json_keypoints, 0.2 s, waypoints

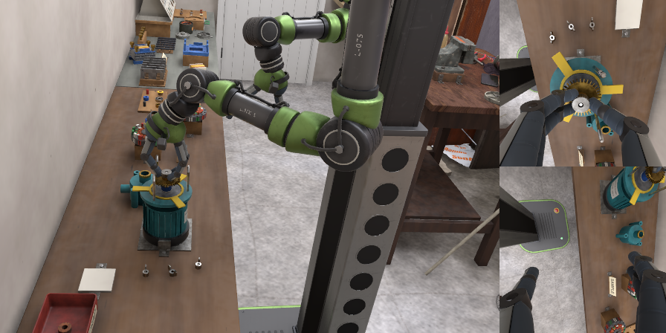R 152 -162 1040, 28 11 -95, 96 -4 28, 126, tips 0 -75 146, 12 74 147, -12 74 147. L 390 19 987, 0 0 -100, 98 -20 0, 13, tips 0 15 144, 12 -15 146, -12 -15 146. Base. Camera 388 1026 1607, -17 -85 -51, -99 14 9
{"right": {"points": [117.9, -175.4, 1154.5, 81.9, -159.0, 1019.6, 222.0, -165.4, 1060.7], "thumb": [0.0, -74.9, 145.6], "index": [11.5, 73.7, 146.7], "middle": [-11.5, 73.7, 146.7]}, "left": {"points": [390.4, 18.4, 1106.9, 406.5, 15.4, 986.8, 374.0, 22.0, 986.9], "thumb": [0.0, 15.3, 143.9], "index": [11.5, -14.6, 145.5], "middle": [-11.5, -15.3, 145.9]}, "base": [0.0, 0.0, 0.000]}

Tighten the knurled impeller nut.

{"right": {"points": [117.8, -175.6, 1154.4, 82.0, -159.1, 1019.6, 222.0, -165.5, 1060.7], "index": [11.5, 73.6, 146.7], "middle": [-11.5, 73.6, 146.7]}, "left": {"points": [389.2, 18.5, 1108.6, 400.9, 16.4, 988.6, 377.8, 21.0, 988.6], "thumb": [0.0, 16.3, 143.9], "index": [11.5, -13.6, 145.5], "middle": [-11.5, -14.3, 145.9]}, "base": [0.1, -0.1, 0.000]}
